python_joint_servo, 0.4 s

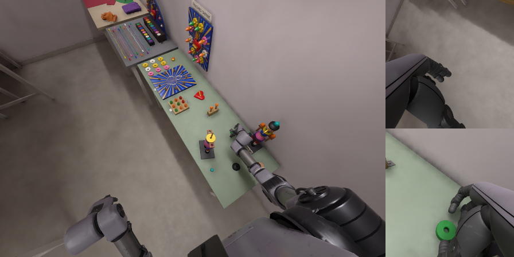R joints -6 18 67 -17 -34 90, 406 -485 15, 26 17 -95, 42 -91 -4, 30, tips 15 15 110, 24 77 110, 5 43 74, -11 40 65, -27 37 59. L joints -15 3 140 -10 -108 -12, 276 328 274, -34 28 -90, -93 1 36, 96, tips 15 12 123, 26 -105 124, 5 -106 125, -16 -106 122, -40 -102 103. Torso joints 625. Base. Head -28 66. Camera 213 -28 935, 36 -19 -91, -47 -88 0
right.servo_j([-0.113, 0.315, 1.163, -0.303, -0.598, 1.578])
right.gripper.move(0.030)
right.move_thumb(0.015, 0.015, 0.110)
right.move_index(0.024, 0.077, 0.110)
right.move_middle(0.005, 0.043, 0.074)
right.move_ring(-0.011, 0.040, 0.065)
right.move_little(-0.027, 0.037, 0.059)
left.servo_j([-0.257, 0.051, 2.435, -0.178, -1.880, -0.210])
left.gripper.move(0.096)
left.move_thumb(0.015, 0.012, 0.123)
left.move_index(0.026, -0.105, 0.124)
left.move_middle(0.005, -0.106, 0.125)
left.move_ring(-0.016, -0.106, 0.122)
left.move_little(-0.040, -0.102, 0.103)
torso.move(0.625)
base.move(0.000, 0.000, 0.000)
head.move(-0.487, 1.150)

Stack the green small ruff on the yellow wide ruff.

right.servo_j([-0.080, 0.298, 1.062, -0.358, -0.531, 1.619])
right.move_thumb(0.015, 0.016, 0.108)
right.move_index(0.024, 0.077, 0.109)
right.move_middle(0.005, 0.043, 0.075)
right.move_ring(-0.012, 0.040, 0.066)
